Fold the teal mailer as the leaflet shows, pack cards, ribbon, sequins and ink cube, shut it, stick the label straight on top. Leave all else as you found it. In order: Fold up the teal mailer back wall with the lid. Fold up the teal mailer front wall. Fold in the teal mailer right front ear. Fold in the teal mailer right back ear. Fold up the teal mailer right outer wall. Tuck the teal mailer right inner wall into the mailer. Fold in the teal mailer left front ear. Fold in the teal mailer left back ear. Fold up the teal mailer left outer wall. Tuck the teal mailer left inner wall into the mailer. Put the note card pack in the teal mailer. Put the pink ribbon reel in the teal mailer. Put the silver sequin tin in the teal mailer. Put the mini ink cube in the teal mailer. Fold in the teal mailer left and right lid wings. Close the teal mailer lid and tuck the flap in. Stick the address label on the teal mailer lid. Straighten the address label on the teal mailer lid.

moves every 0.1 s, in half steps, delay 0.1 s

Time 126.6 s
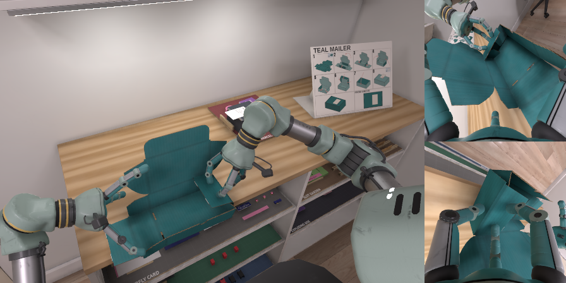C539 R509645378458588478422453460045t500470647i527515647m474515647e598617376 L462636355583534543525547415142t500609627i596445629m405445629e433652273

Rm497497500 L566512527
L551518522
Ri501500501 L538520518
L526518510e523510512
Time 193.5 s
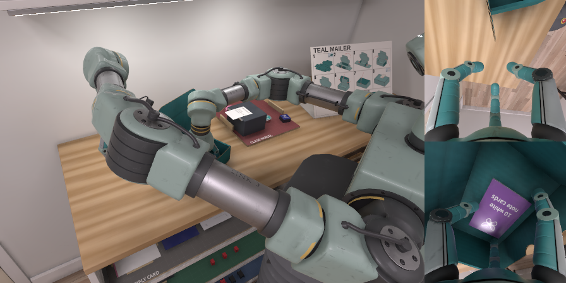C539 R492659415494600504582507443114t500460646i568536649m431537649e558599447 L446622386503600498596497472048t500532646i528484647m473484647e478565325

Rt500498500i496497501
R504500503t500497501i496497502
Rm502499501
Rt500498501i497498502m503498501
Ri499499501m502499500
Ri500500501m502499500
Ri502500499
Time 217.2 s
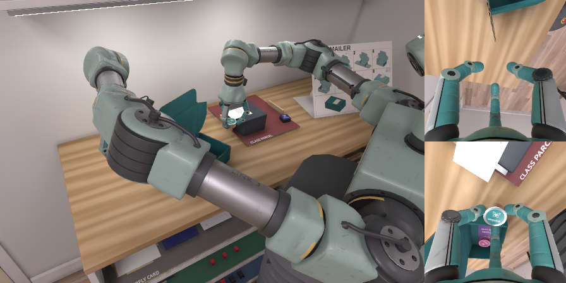C539 R520636447501600500552500415038t500473646i524513646m477513646e587584467 L446622387503600498596497472048t500532646i528484647m473484647e478565325

R393522391498540501500
R403536401498536501500
R431560431501526502500
R458580462
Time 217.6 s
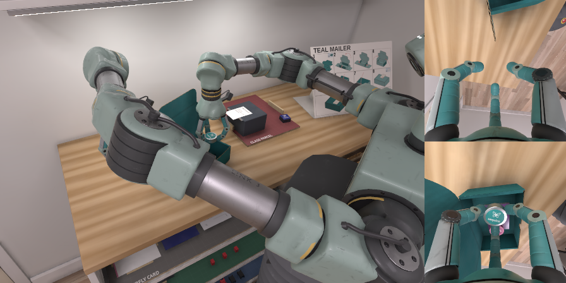C539 R501641428501600500530499404038t500473646i524513646m477513646e567587456 L446622386503600498596497472048t500532646i528484647m473484647e478565325

R483582487
R495572498
R500554500
R502540499
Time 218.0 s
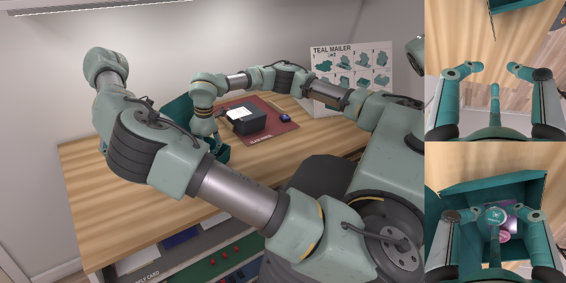C539 R497652425501600500525500403038t500473646i524513646m477513646e562595451 L446622386503600498596497472048t500532646i528484647m473484647e478565325

R502524499
hold
hold
hold
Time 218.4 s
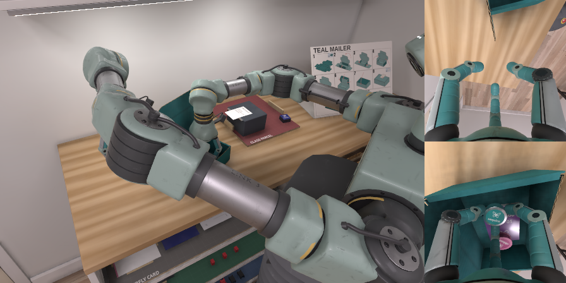C539 R497657425500600500526500403038t500473646i524513646m477513646e562599451 L446622386503600498596497472048t500532646i528484647m473484647e478565325

hold
hold
R504498500
hold
R505498502
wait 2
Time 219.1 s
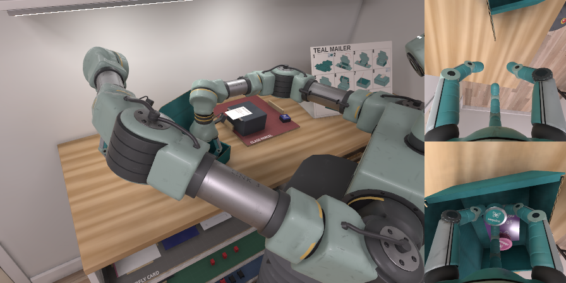C539 R497657425500600500526500403038t500473646i524513646m477513646e562599452 L446622386503600498596497472048t500532646i528484647m473484647e478565325

hold
Rt500509496i488493495m511494495
Rt500503499i496498499m504498499
Rt500499500i501500500m499500500
Rt500498500i502501500m498501500
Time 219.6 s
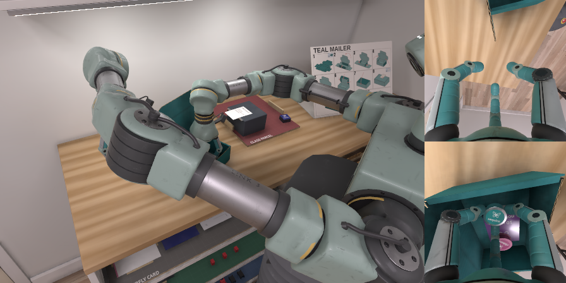C539 R497658425500600500526500403039t500472646i524513646m477513646e562599452 L446622386503600498596497472048t500532646i528484647m473484647e478565325

Rt500497500i502501500m497502500
Rt500496500i503502500m497502500
Ri504502500m496503500
Rt500497500i503502500
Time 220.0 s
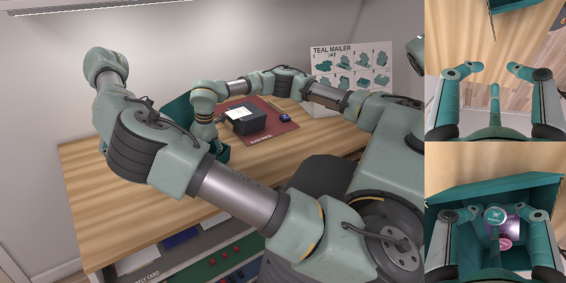C539 R497657425500600500526500403047t500468646i527515647m473515646e562599452 L446622386503600498596497472048t500532646i528484647m473484647e478565325

hold
Rm499501500
hold
Rm499500500
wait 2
R503476498
R503452498
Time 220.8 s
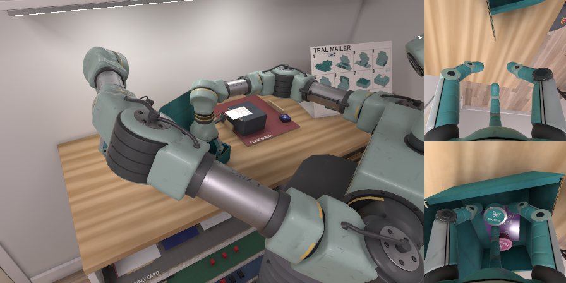C539 R497657425500600500526500403052t500466646i530517647m470517646e562599452 L446622386503600498596497472048t500532646i528484647m473484647e478565325

R505420497
R510402501e504446503
R538404522500498500500
R569418549500496500500
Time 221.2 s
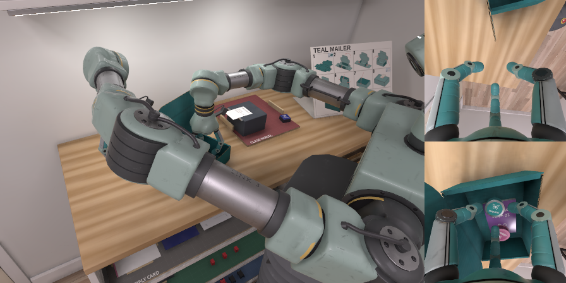C539 R497650425500600500526500403052t500466646i530517647m470517646e563593452 L446622387503600498596497472048t500532646i528484647m473484647e478565325

R603444577500494500500
R626466597500492500500
R638478606499490498500
R643486608499490498500
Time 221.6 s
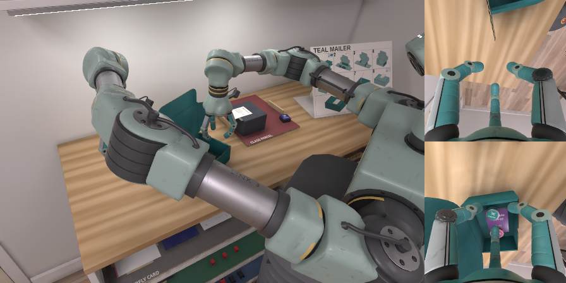C539 R507638433500600501528501404052t500466646i530517647m470517646e575587461 L446622386503600498596497472048t500532646i528484647m473484647e478565325

R642486606499490498500
R642486606500490500500
R641486607500490500500
R641486607500490500500
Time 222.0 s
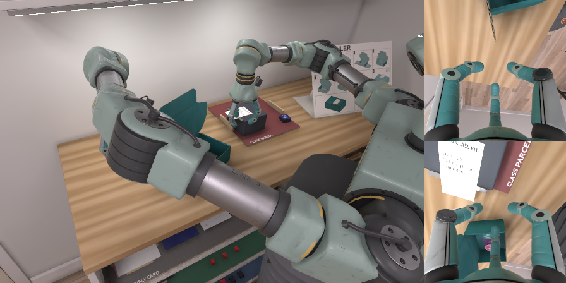C539 R529636450500600500533500406052t500466646i530517647m470517646e599585472 L446622387503600498596497472048t500532646i528484647m473484647e478565325

R641486607499490498500
R642488606501490497500
R641486607501490497500
R640490605502490499500
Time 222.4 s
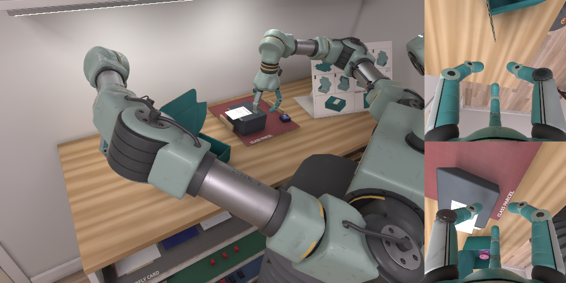C539 R554634470499600500539500408052t500466646i530517647m470517646e624584475 L446622387503600498596497472048t500532646i528484647m473484647e478565325

R632496600500490500500
R619510589500490500500
R587530566
R554546539
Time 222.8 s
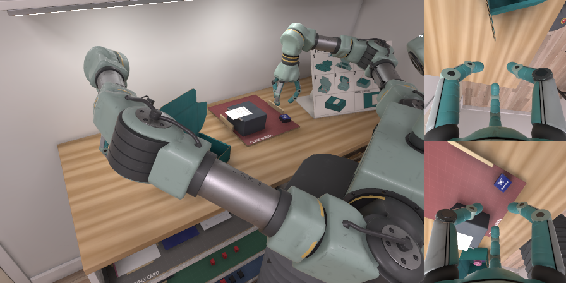C539 R575634486499600500544500410052t500466646i530517647m470517646e644585473 L446622387503600498596497472048t500532646i528484647m473484647e478565325

R525542516
hold
hold
hold
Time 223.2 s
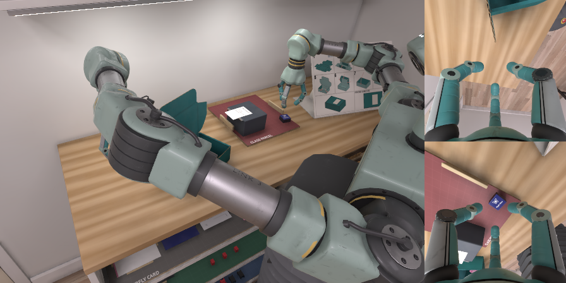C539 R581640491500600500545500411052t500466646i530517647m470517646e649588472 L446622387503600498596497472048t500532646i528484647m473484647e478565325

hold
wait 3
R498496497
hold
hold
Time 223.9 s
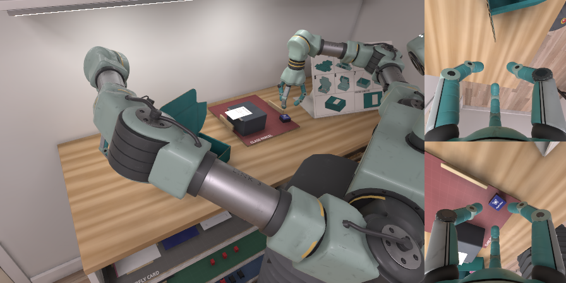C539 R581641491500600500545500411052t500466646i530517647m470517646e649588472 L446622387503600498596497472048t500532646i528484647m473484647e478565325

hold
R500514496t500495500i504503500m496502500
R503532496t500492500i507504500m493504500
R503556496
R503568498
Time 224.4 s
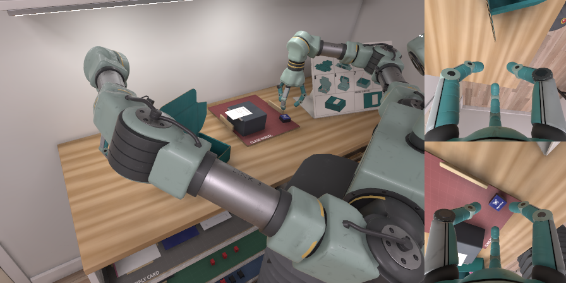C539 R581641491500600500545500411057t500463646i532518647m468518646e649589472 L446622387503600498596497472048t500532646i528484647m473484647e478565325

R503566496
R503558496
R503544496
R501534497
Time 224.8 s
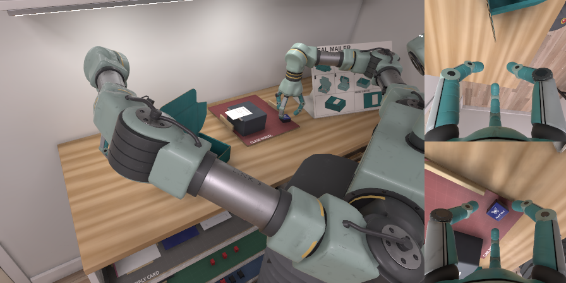C539 R581653491500600500545500411068t500458646i536521647m464521646e650592472 L446622387503600498596497472048t500532646i528484647m473484647e478565325

R501522497
hold
hold
hold
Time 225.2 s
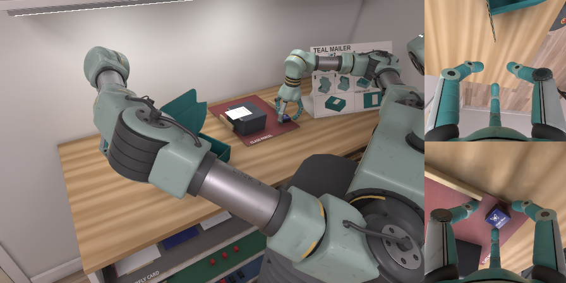C539 R581658491500600500545500411068t500458646i536521647m463521646e650594472 L446622387503600498596497472048t500532646i528484647m473484647e478565325

hold
R501496497t500504500i496498500m503498500
Rt500512500i489494500m510494500
hold
Rt500512500i489494500m510494500
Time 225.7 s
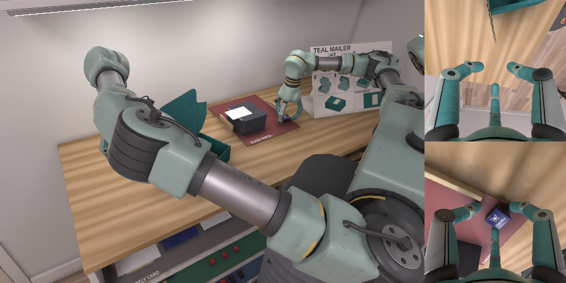C539 R581658491500600500545500411054t500466646i530517647m469518646e650594472 L446622387503600498596497472048t500532646i528484647m473484647e478565325

Rt500511500i489494500m510495500
Rt500511500i489494500m510495500
Rt500504500i498499499m502500499
Rt500500499i493497496m506498497
